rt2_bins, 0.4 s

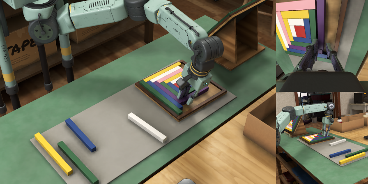R 752 229 846, -26 1 -96, 96 -4 -26, 24. Base. Camera 1419 -580 1769, -57 50 -66, 66 75 0

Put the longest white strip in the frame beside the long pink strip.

0 128 164 128 128 128 128 204 128 128 128
